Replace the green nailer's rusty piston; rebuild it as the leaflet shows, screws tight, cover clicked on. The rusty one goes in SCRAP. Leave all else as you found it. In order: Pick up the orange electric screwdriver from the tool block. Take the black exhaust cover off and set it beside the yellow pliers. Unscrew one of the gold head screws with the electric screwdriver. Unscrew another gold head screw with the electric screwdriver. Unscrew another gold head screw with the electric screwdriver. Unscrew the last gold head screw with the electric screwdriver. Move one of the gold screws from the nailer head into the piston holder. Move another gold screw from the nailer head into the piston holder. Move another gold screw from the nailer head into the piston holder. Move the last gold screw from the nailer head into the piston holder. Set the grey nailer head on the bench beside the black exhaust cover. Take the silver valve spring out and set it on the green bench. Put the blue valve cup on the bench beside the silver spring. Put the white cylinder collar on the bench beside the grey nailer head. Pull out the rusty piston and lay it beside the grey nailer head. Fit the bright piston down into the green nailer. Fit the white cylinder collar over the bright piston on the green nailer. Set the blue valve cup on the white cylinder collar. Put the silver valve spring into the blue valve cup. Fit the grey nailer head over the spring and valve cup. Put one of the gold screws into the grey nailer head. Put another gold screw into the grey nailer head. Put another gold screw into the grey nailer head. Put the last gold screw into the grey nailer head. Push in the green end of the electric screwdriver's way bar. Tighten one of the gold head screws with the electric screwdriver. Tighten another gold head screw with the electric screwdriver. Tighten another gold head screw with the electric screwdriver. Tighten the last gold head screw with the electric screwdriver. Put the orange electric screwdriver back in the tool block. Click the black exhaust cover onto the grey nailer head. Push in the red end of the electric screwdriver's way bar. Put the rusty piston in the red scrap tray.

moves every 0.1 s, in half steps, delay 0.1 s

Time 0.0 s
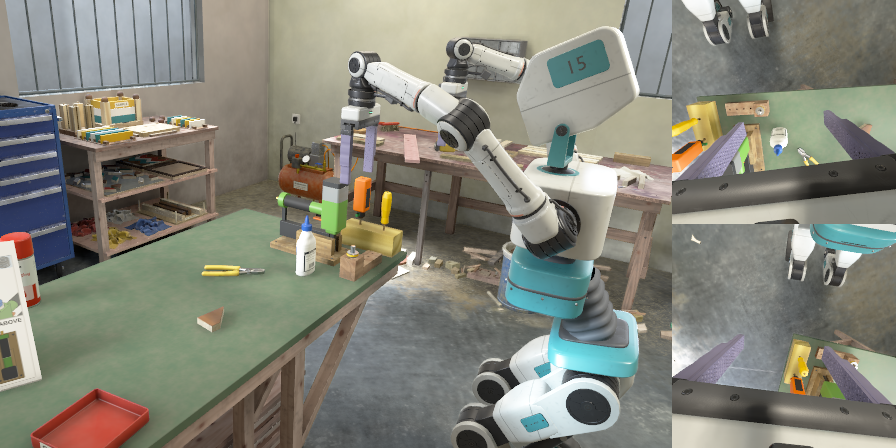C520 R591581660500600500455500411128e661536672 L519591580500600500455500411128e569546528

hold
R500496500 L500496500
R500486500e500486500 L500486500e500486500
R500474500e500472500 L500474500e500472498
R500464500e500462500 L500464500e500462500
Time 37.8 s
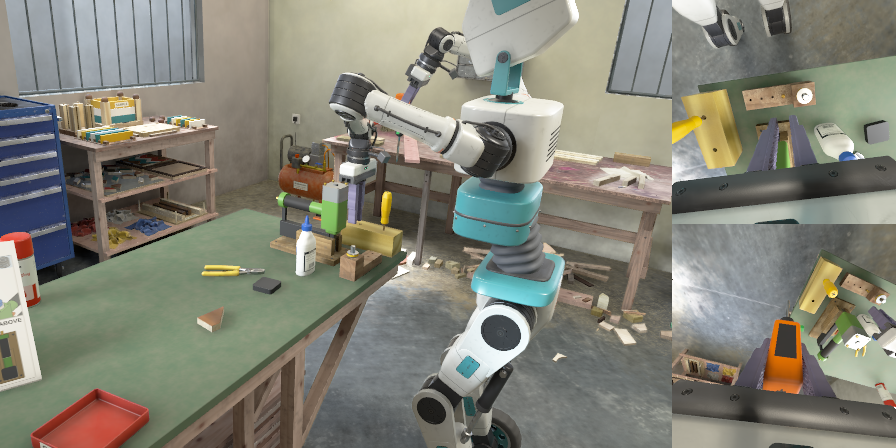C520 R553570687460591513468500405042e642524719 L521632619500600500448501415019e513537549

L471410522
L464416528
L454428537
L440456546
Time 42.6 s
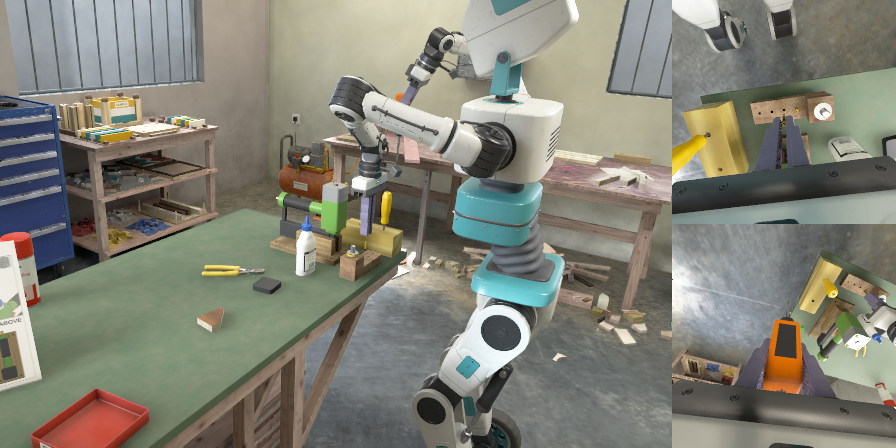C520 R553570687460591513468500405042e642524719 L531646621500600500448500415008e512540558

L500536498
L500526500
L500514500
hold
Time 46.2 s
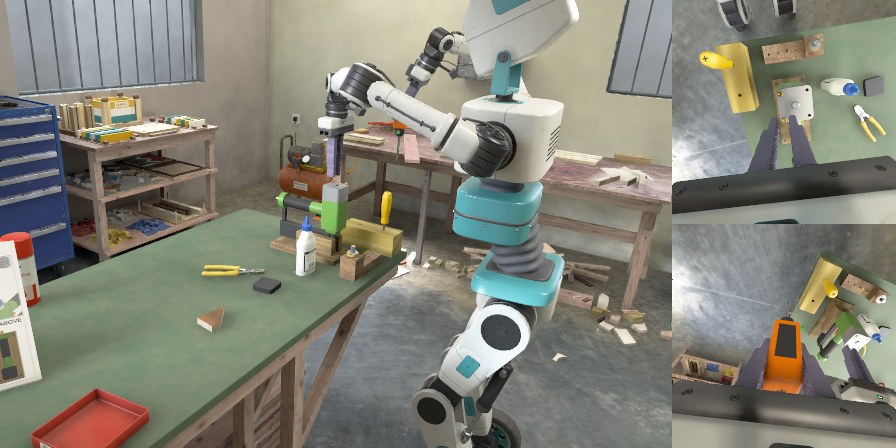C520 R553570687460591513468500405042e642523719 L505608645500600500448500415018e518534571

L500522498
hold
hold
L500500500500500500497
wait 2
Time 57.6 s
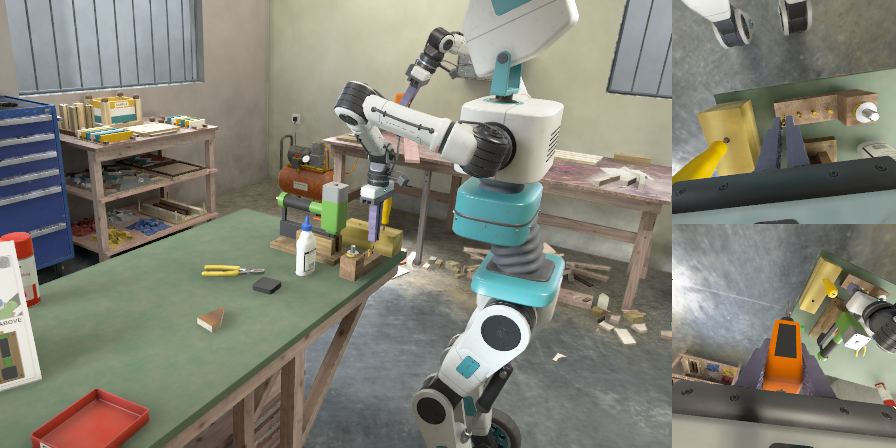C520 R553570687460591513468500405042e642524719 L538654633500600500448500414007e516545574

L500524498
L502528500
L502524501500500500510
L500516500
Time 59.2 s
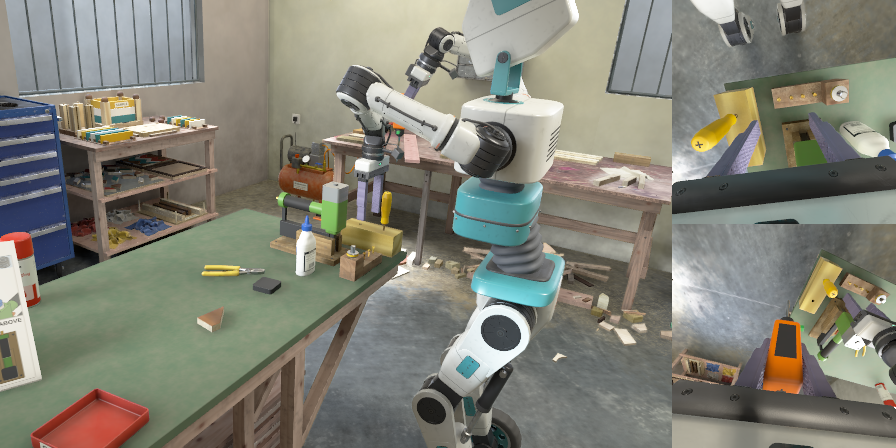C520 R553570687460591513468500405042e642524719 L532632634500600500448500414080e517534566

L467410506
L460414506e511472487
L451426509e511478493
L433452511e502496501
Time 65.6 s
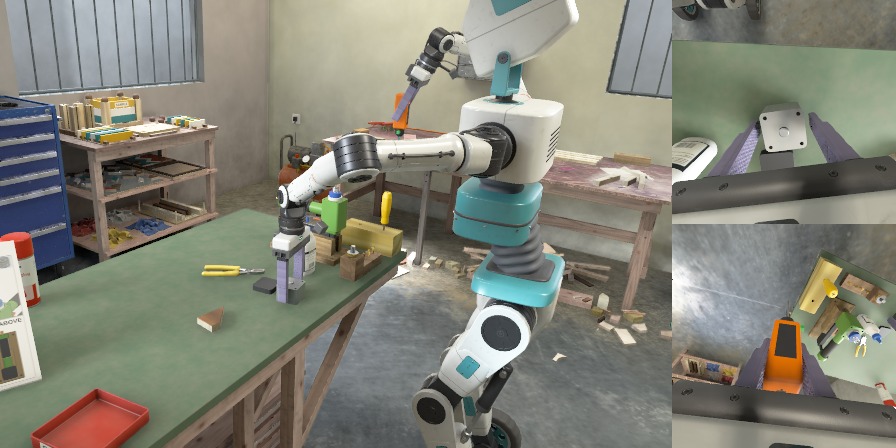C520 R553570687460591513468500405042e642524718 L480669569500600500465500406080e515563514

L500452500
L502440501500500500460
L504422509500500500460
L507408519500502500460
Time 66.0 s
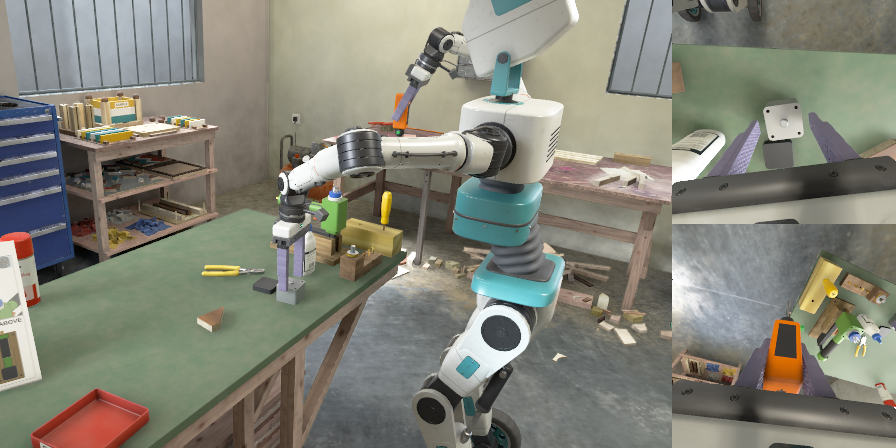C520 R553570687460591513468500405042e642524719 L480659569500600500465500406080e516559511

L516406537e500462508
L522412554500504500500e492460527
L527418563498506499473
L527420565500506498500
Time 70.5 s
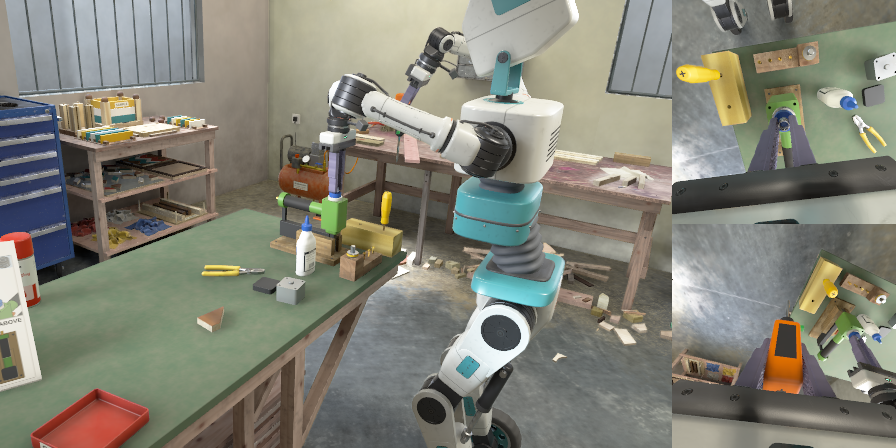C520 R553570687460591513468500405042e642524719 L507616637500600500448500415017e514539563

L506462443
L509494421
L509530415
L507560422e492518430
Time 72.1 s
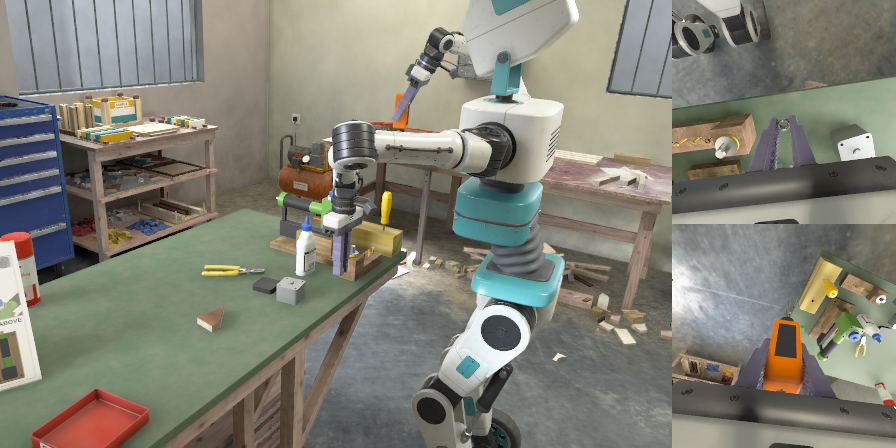C520 R553570687460591513468500405042e642524719 L513661584500600500448500415017e514559517

L500530498
L500522498
L500518500500500500517
L500510500
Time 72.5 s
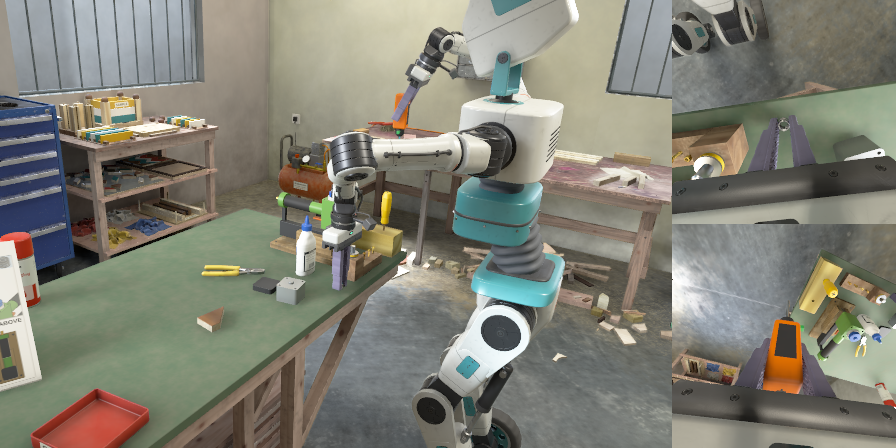C520 R553570687460591513468500405042e642524719 L513670582500600500448500415017e513564518

hold
hold
hold
hold
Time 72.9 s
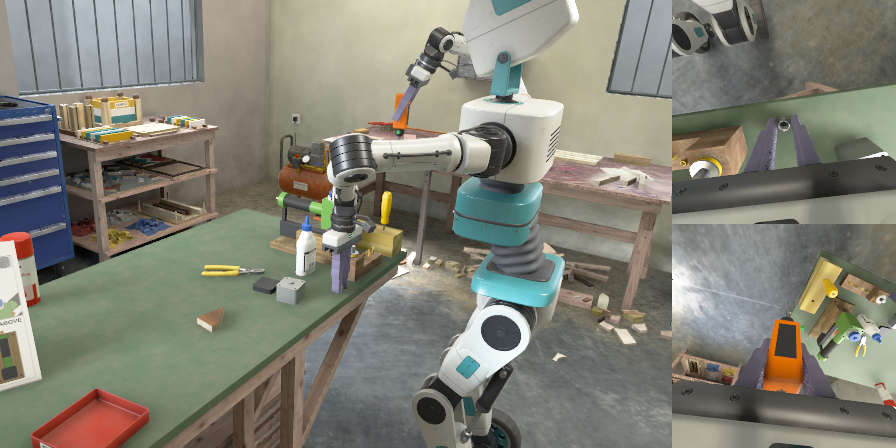C520 R553570687460591513468500405042e642524719 L513671582500600500448500415034e513564518

hold
hold
L500476500
L499450504500500500518
L500426516
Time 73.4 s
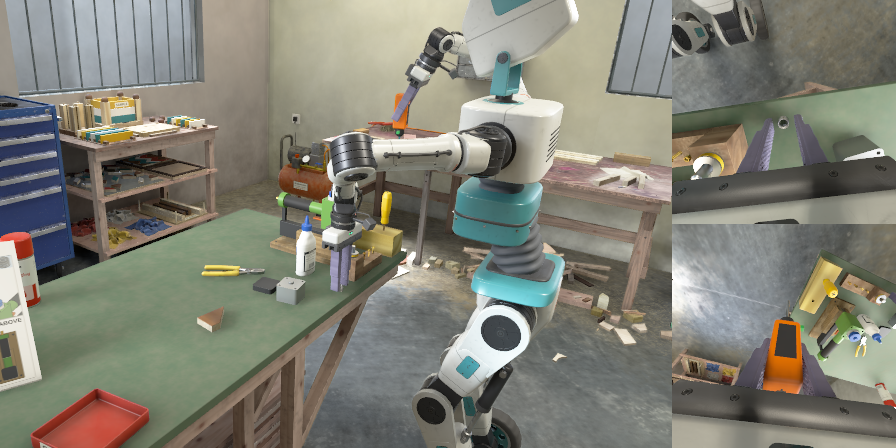C520 R553570687460591513468500405042e642524719 L512667583500600500448500415034e513563518

L498414532
L496412549500500500500e493458529
L494414559e490456542
L494416564e490460550
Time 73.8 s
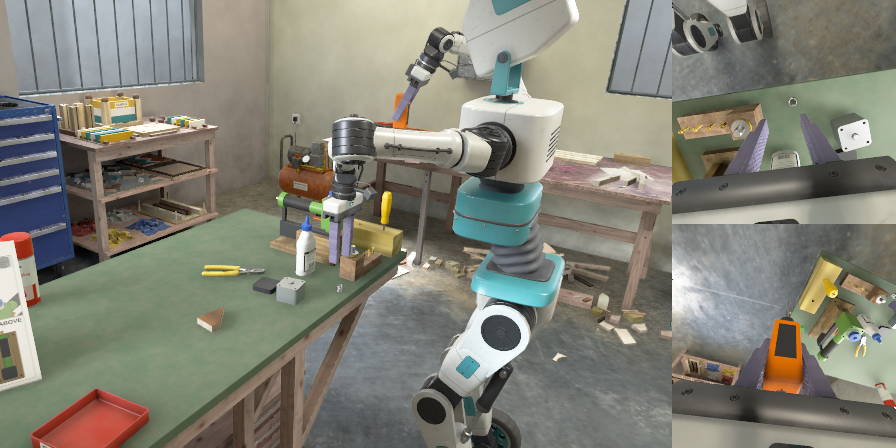C520 R553570687460591514468500405042e642524719 L511646593500600500448500415052e512553522

L495416563e493462551
L495416563e496460549
L495416563
L494416564
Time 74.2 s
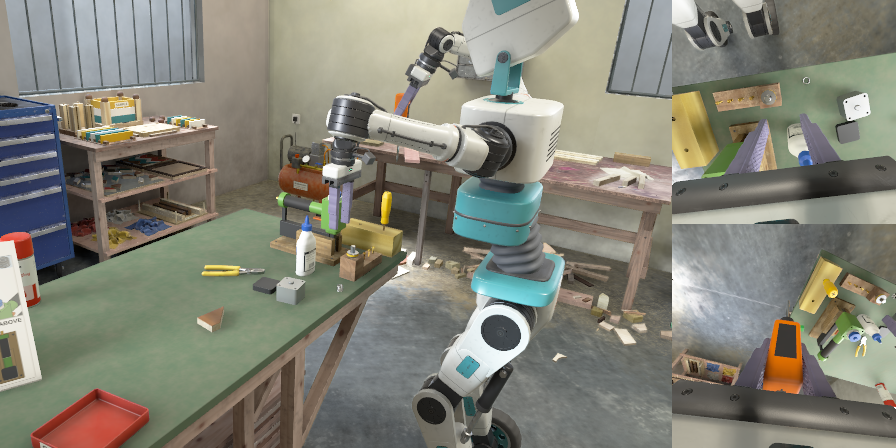C520 R553570687460591514468500405042e642524719 L510630605500600500448500415052e511547530

L494416566
L494420566
L493428570
L492460583
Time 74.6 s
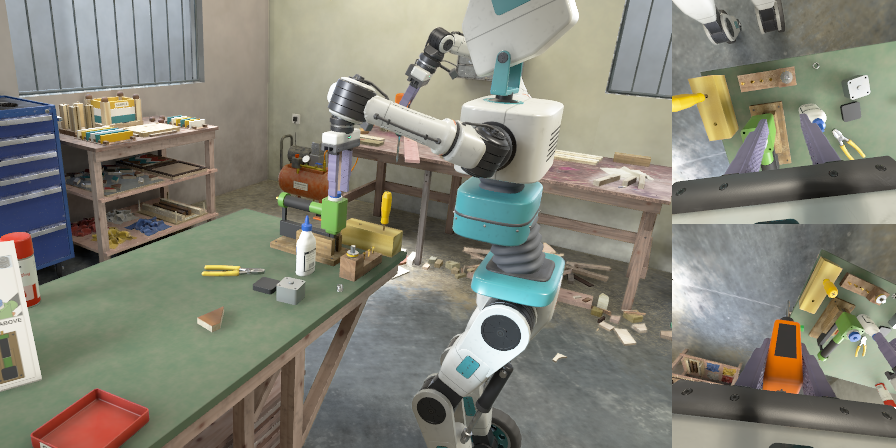C520 R553570687460591514468500405042e642524719 L509611620500600500448500415052e512539543

L490496591e511496590
L493522570
L496530540
L496520517
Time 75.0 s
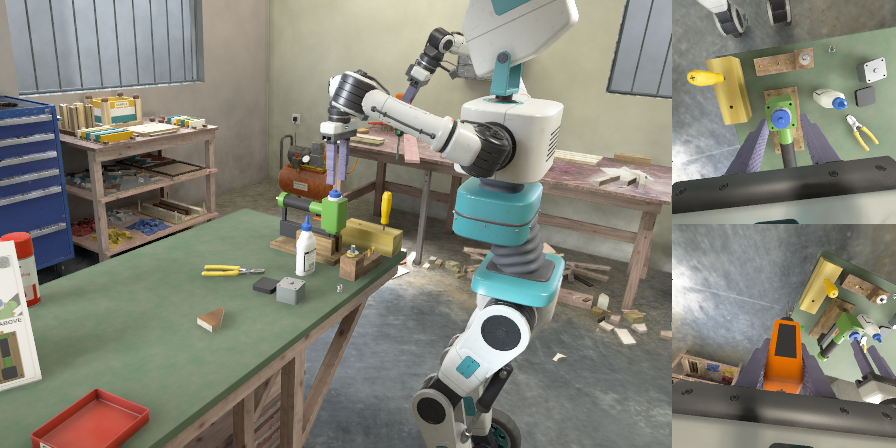C520 R553570688460591513468500405042e642524719 L507611636501600499448500415052e514538561

hold
hold
hold
L501516498
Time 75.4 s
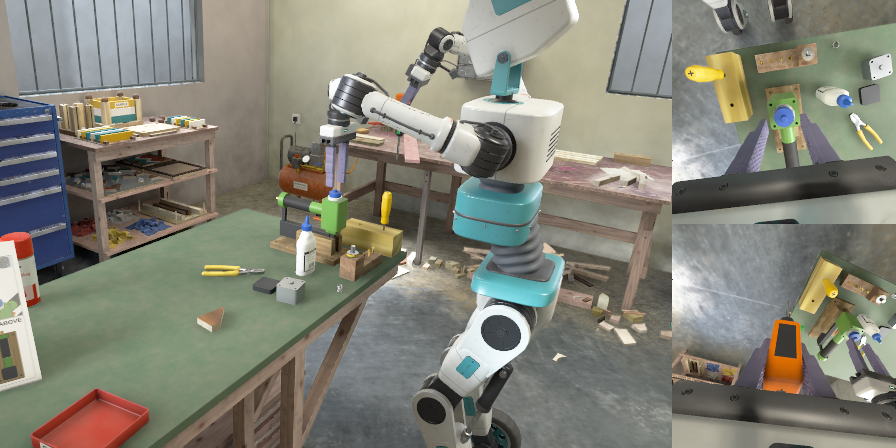C520 R553570687460591513468500405042e642524719 L507612637500600500448500415052e514539563

L501532498
L500538500
L498534500
L500522500
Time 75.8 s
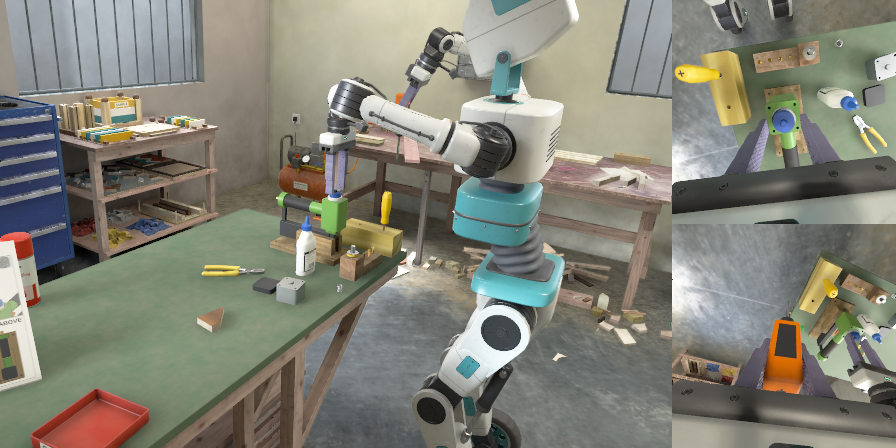C520 R553570687460591513468500405042e642524719 L507619637500600500448500415052e513542563

hold
hold
L502500500500500500496
hold
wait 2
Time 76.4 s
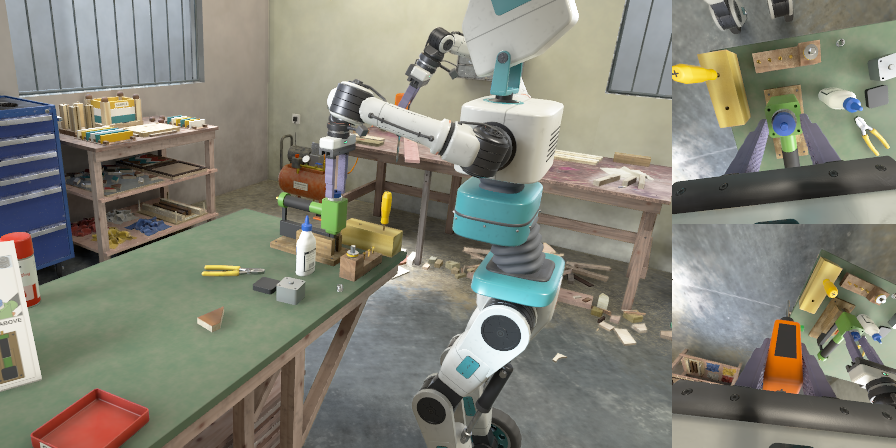C520 R553570687460591513468500405042e642524719 L507621637500600500448500415052e513543563

L500500500500500500496
L500500500500500500496
L500500500500500500496
L500500498500500500496
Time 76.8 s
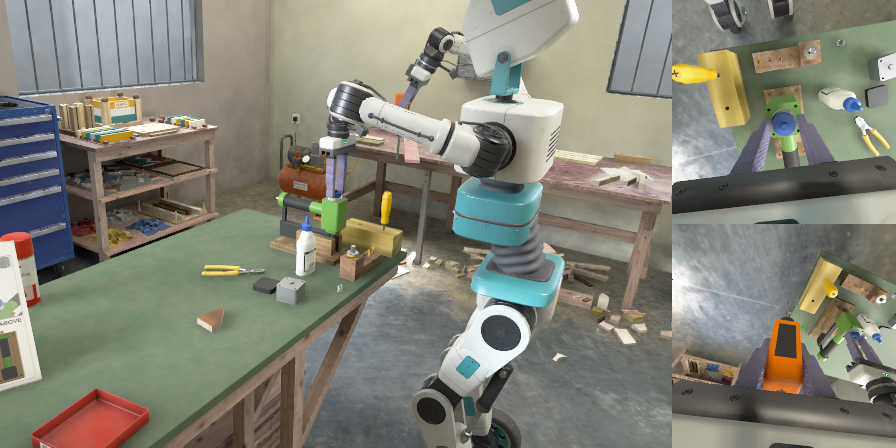C520 R553570687460591513468500405042e642524719 L507621637500600500448500415043e513543563

L500498498500500500496
L500498500500500500496
L500500500500500500496
L500500500500500500496
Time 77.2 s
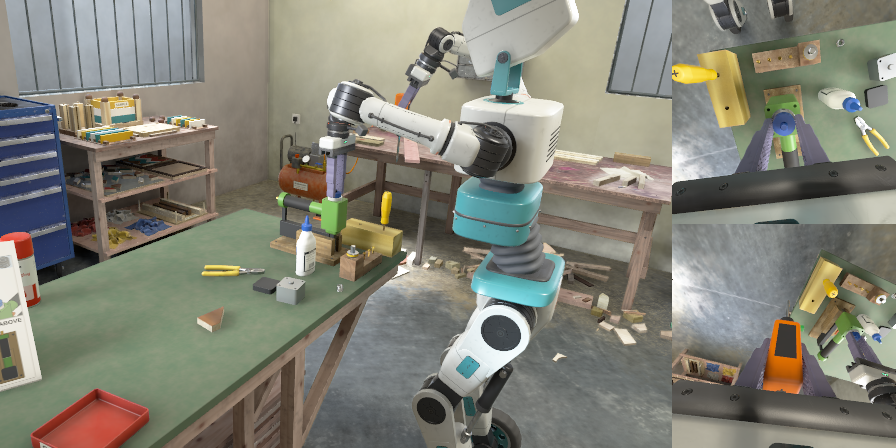C520 R553570687460591513468500405042e642524719 L507621637500600500448500415036e513543563

hold
L500500500500500500496
hold
L500500500500500500505
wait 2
L500482500
L501462496
L497452472
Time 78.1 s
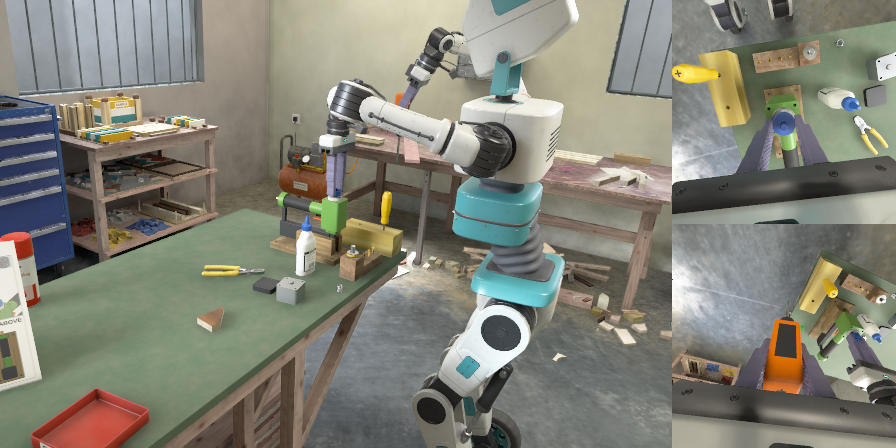C520 R553570687460591513468500405042e642524719 L507618637500600500448500415035e513543563

L492460446
L489492426
L489528416e492504421
L489556424
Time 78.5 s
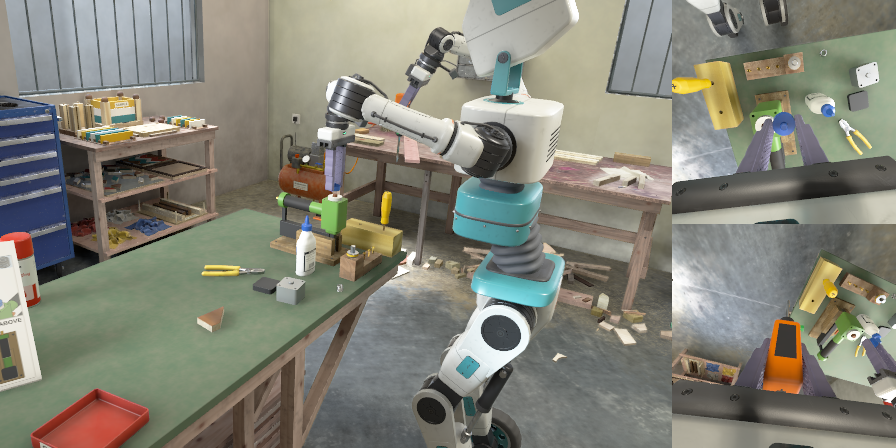C520 R553570687460591513468500405042e642524719 L505614624500600500448500415035e512540552

L489570435
R500498500 L490578438
L492578438
L492578438
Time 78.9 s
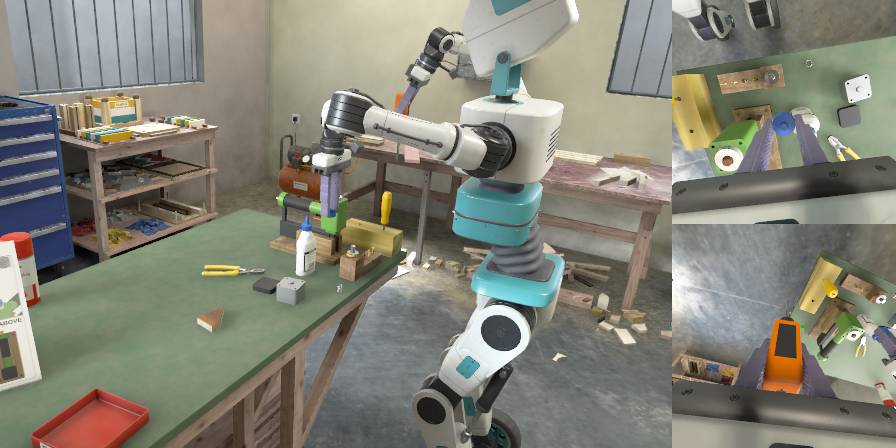C520 R553570687460591513468500405042e642524719 L503629610500600500448500415035e510545538

L490578438
L490576438e505526455
L492576438
L491576440
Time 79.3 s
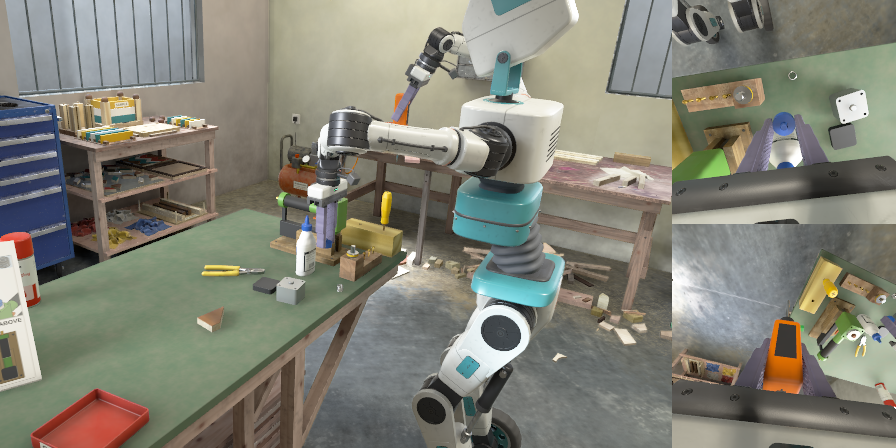C520 R553570687460591513468500405042e642524719 L501647596500600500448500415035e511553527

L491578442
L493572458
L496562476
L499546490
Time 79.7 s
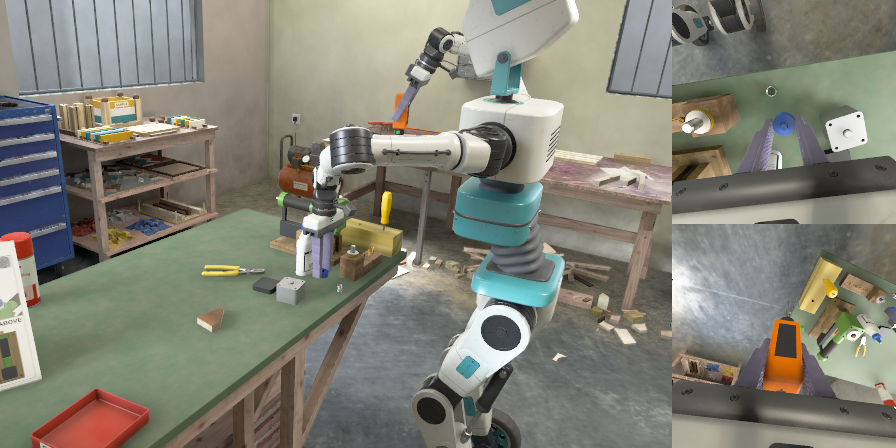C520 R553570687460591513468500405042e642524719 L500663585500600500448500415035e512560520

L500530498
L500522500
L500518500500500502517
L500510500
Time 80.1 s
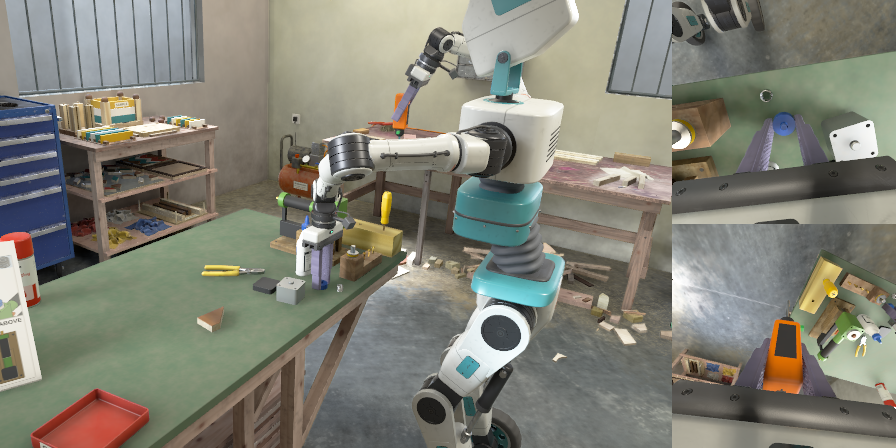C520 R553570687460591513468500405042e642524719 L500670585500600500448500415035e512564521

hold
hold
hold
hold
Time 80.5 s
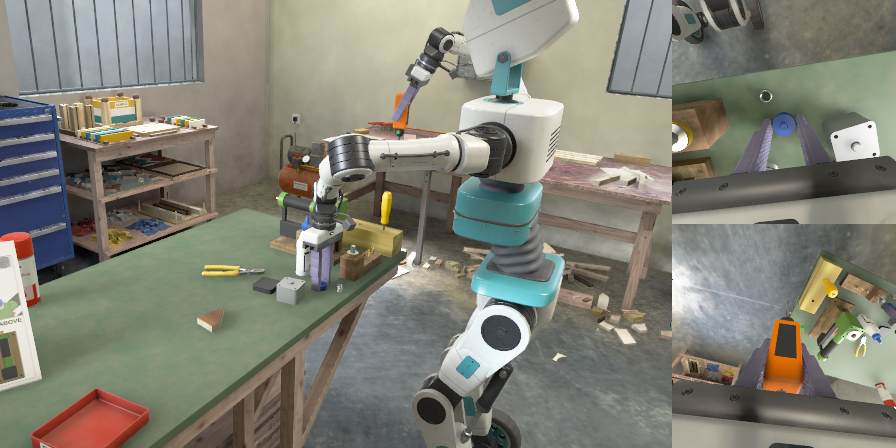C520 R553570687460591513468500405042e642524719 L500671585499600500448500415050e512565521

L500500500
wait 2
L500478500
L500454502500500500506
L503430512e503464495
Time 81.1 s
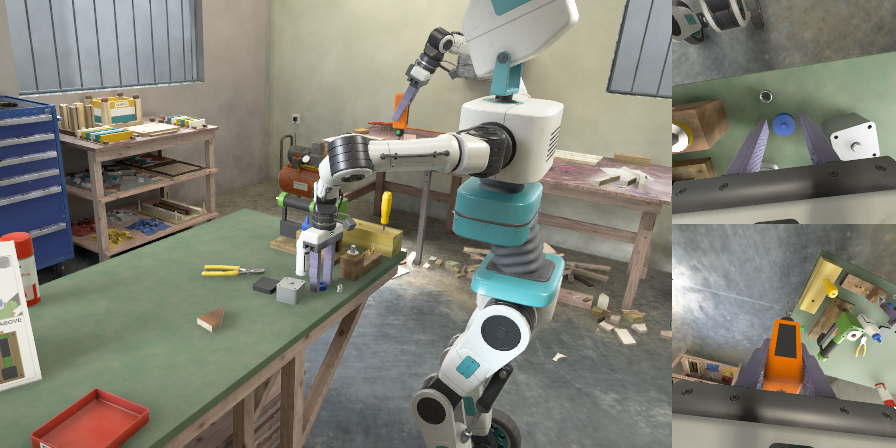C520 R553570687460591513468500405042e642524719 L500669585499600500448500415052e512564521

L504414524
L506408538
L506410546500500498500
L507410550
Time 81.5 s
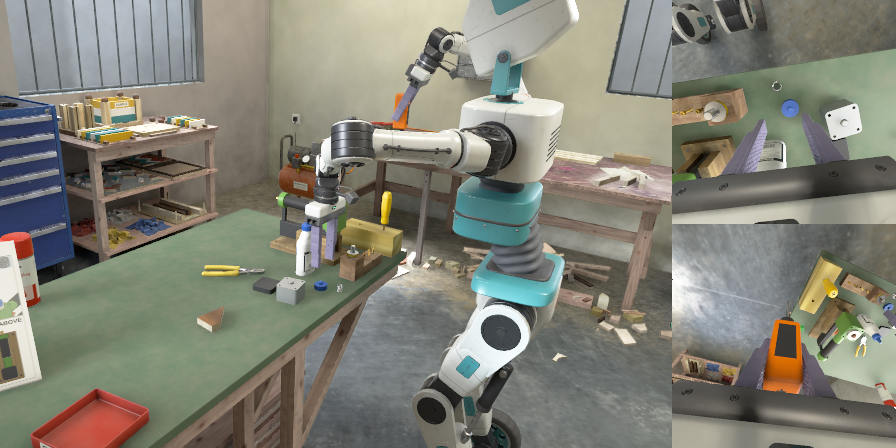C520 R553570687460591513468500405042e642524719 L501651590499600500448500415058e513556521

L509410549
L509410551e498458540
L507412552e501454543
L508414556
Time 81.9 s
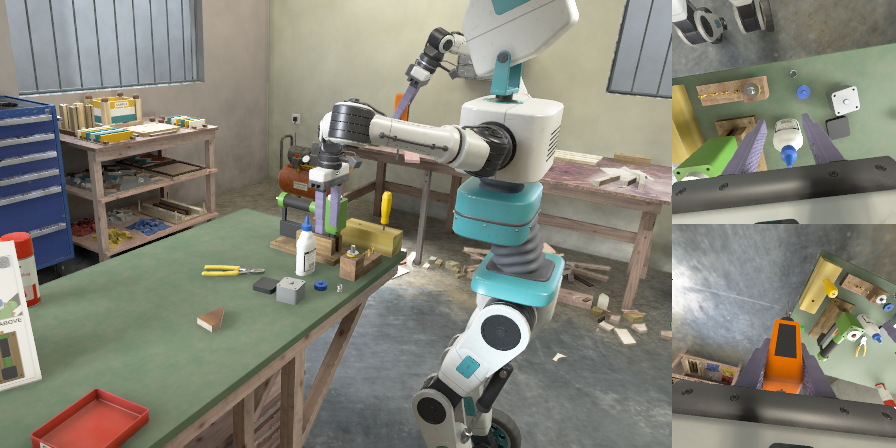C520 R553570687460591514468500405042e642524719 L502631601500600500448500415058e512548528

L510422563
L512444578
L513470592
L513488600
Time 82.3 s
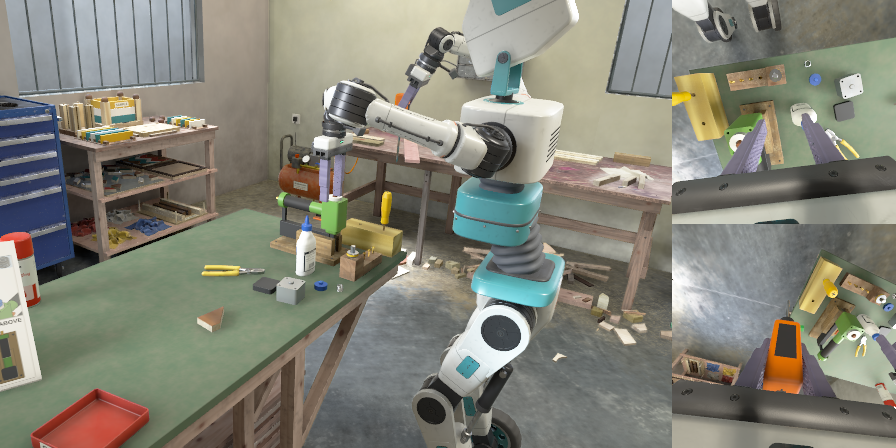C520 R553570687460591514468500405042e642524718 L504615615500600500448500415058e512540541

L514498595e510496595
L510510570
L507518542
L503514518
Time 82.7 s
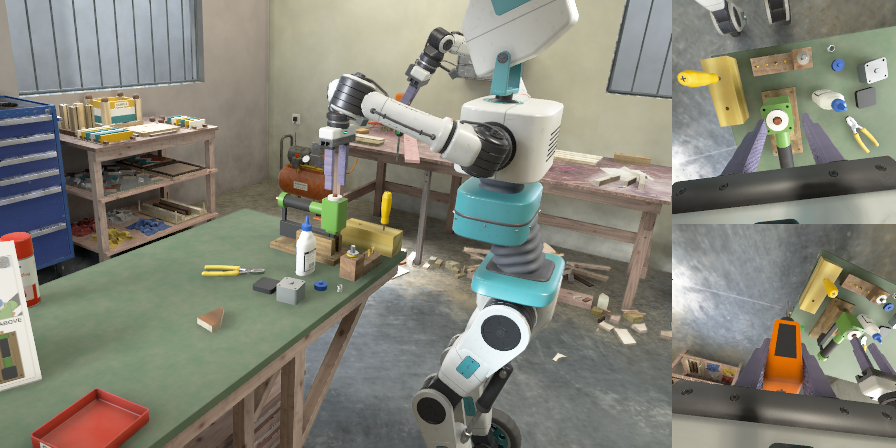C520 R553570687460591514468500405042e642524718 L507614635500600499448499415058e513539561

L499504504
hold
hold
L500514500
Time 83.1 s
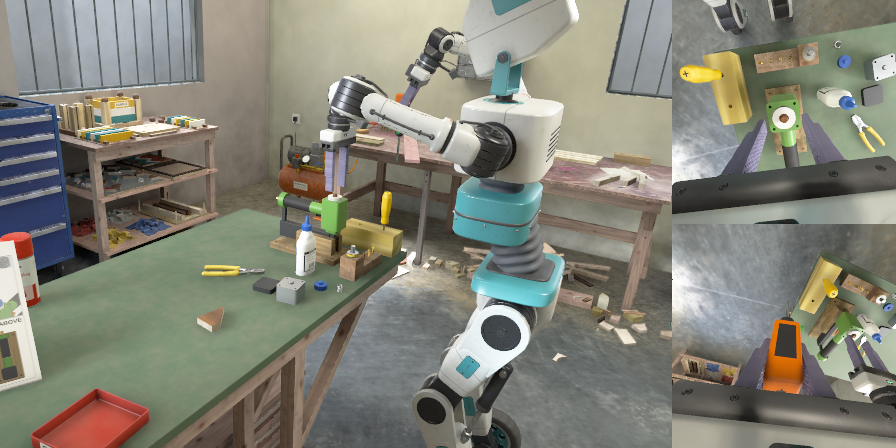C520 R553570687460591513468500405042e642524719 L507616637500600500448500415058e513540563

L500530500
L500536498
L500532500
L500518500
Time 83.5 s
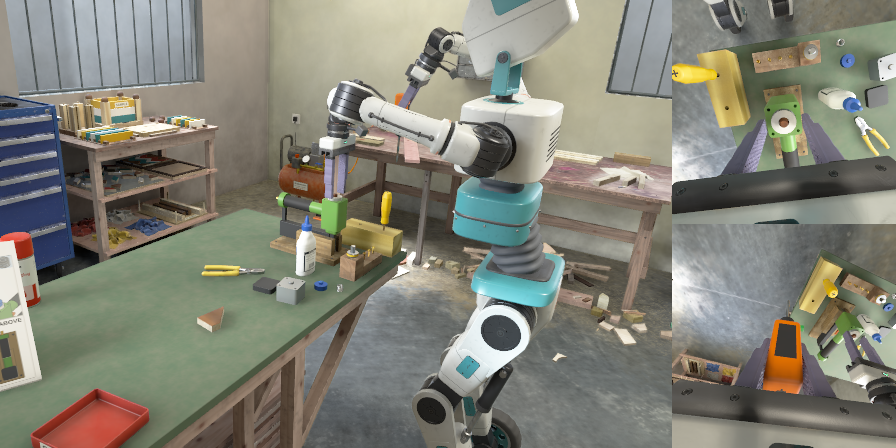C520 R553570687460591513468500405042e642524719 L507622637500600500448500415058e513543563

hold
hold
L500500500500500500471
hold
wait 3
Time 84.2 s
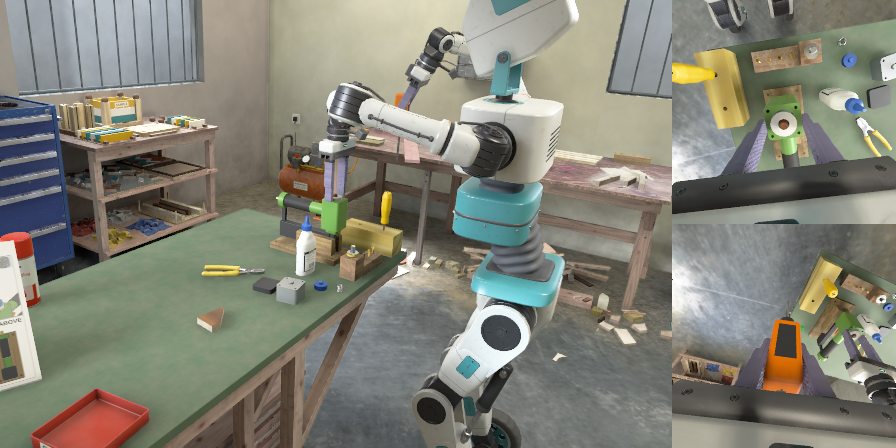C520 R553570687460591513468500405042e642524719 L507623637500600500448500415058e512544563

hold
hold
hold
L500470500
L500442494
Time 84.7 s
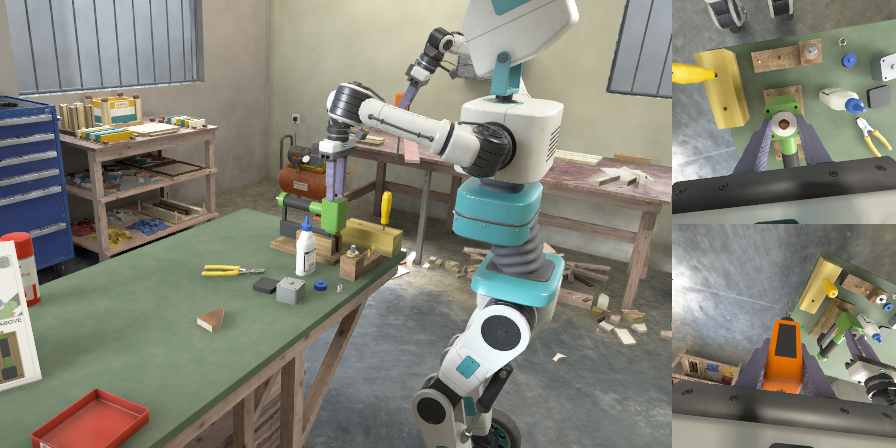C520 R553570687460591513468500405042e642524719 L507621637500600500448500415040e513543563

L498440469500498500500
L493456442500494500500
L489480418500492500500e496482419
L490508404500492500500e495496408
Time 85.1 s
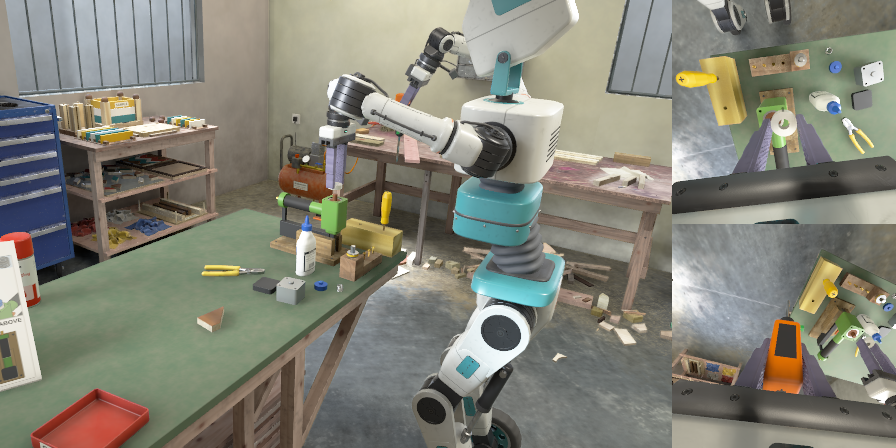C520 R553570687460591513468500405042e642524719 L506611629499600501450500413040e513539556

L490536405500494498500e496512410
L490554412498494499500
L491564418498492500500
L494568419498492500500
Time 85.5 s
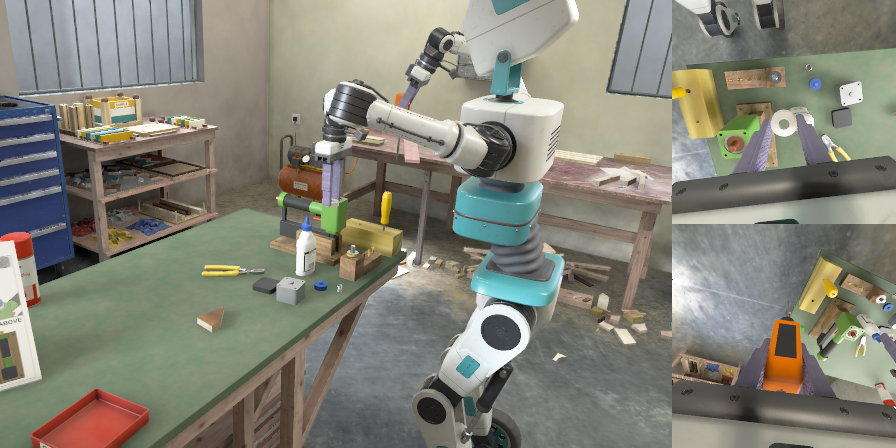C520 R553570687460591513468500405042e642523719 L504620608500600500455500411040e512541536

L492568421500494500500
L490568422500494500500
L492570421500494498500
L493568423500494500500
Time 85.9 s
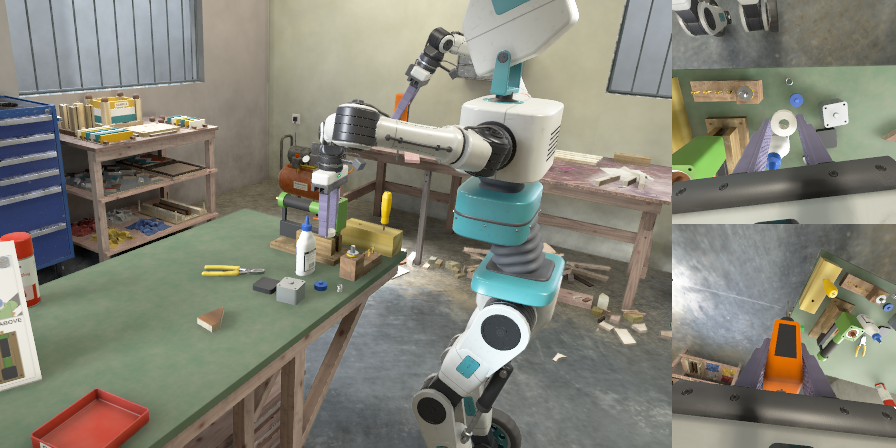C520 R553570687460591513468500405042e642524719 L502636591500600501460500408040e514549520

L492568421498494500500e522528443
L492568421498494500500e524526448
L491568424500494500500e526528450
L491570426500494500500e528534449
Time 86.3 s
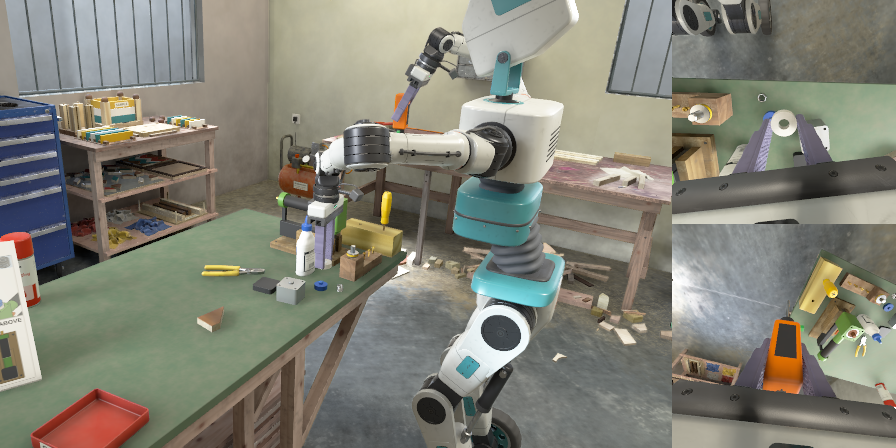C520 R553570687460591513468500405042e642524719 L501651573500600500464500407040e519556507

L494568444e519536468
L497562466e507528486
L498546486499498502500
L499530496
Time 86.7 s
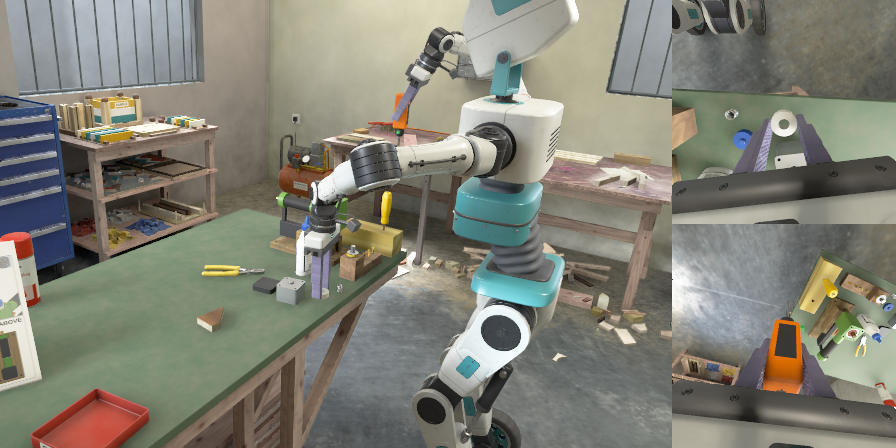C520 R553570687460591513468500405042e642524719 L500665563500600500466500406040e523563500

L500522500500500500500
L500518500502500500517
L500510500
L500504500500500500500
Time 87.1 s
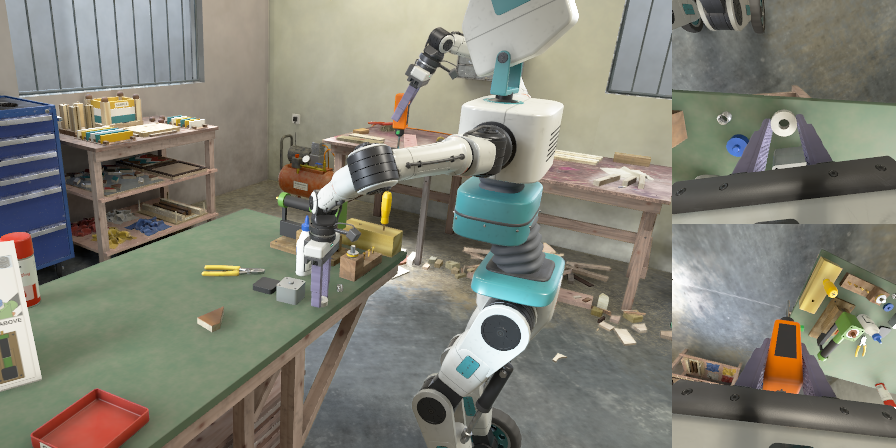C520 R553570687460591513468500405042e642524719 L500670563500600500467500406040e522565501

hold
hold
hold
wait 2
L500478500
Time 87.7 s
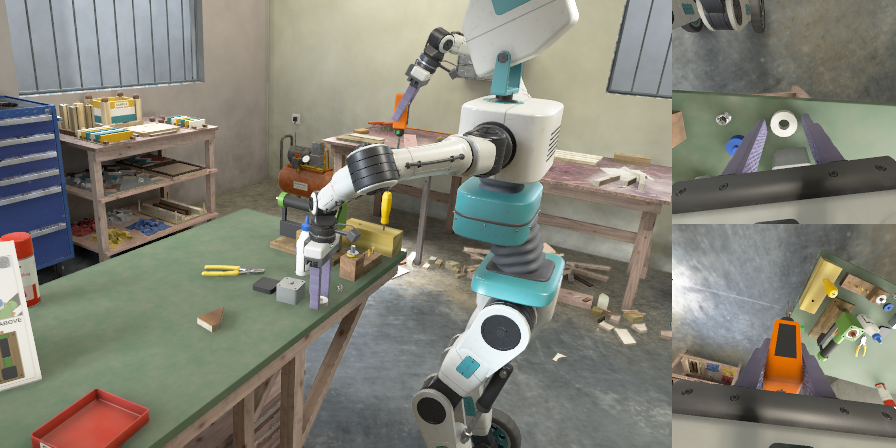C520 R553570687460591513468500405042e642524719 L500670563500600500467500406057e522565501

L501456504500500502478
L503436518504502507500
L504426538505502513500
L503426559509504520500
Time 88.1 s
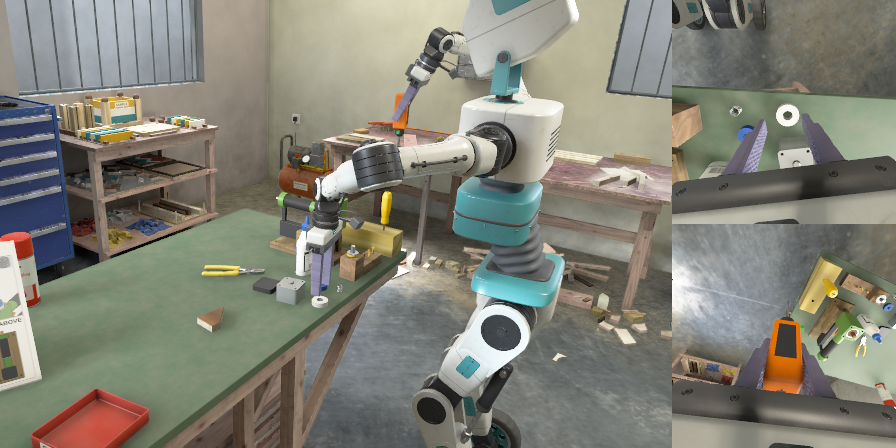C520 R553570687460591513468500405042e642524719 L500660566496600502466501406057e524563499

L504432573513506526500e491478515
L505434577513506528500
L506434579513506528500
L504434580515508527500
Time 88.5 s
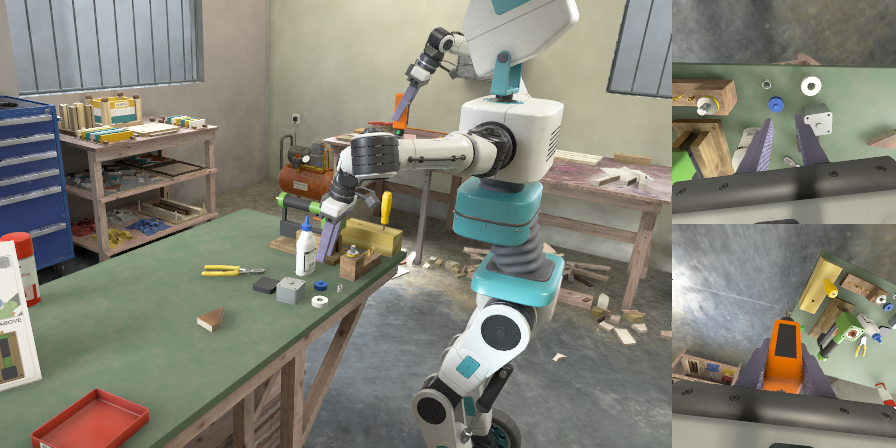C520 R553570687460591513468500405042e642524719 L501642584474596513461502408035e521558503

L506434579515508527500
L506432581514506530500
L506432581514506530500
L506432579515506527500e478472566
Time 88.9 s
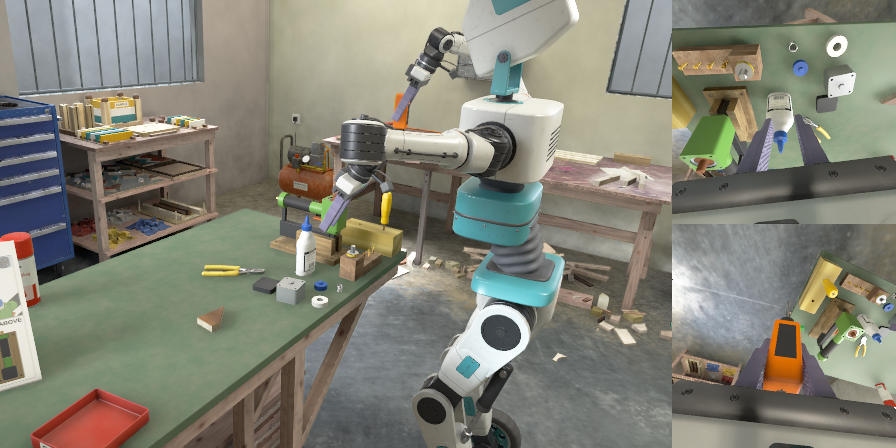C520 R553570687460591514468500405042e642524719 L502629599457587523457502410035e517554511

L508432579515506527500e479468569
L509436582514508530500
L508446589514508530500
L510464595513506528500
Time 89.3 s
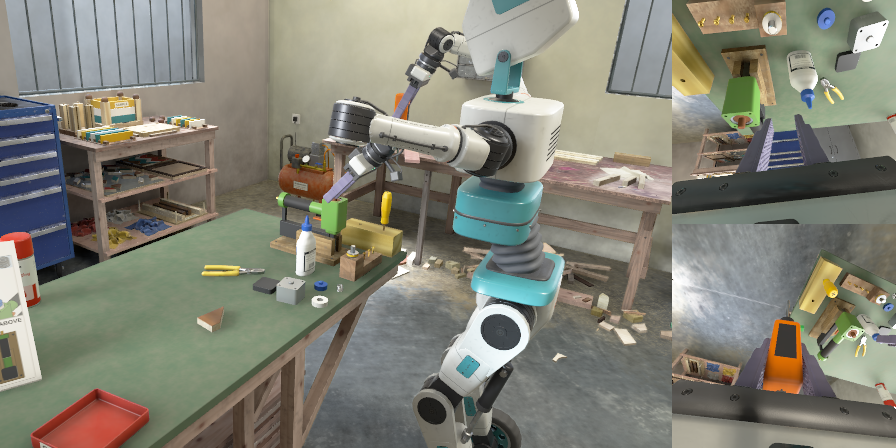C520 R553570687460591514468500405042e642523719 L503615618440573534452501412035e512548527

L512482594513506526500
L511510576511504520500
L507532552507504513500
L505536526
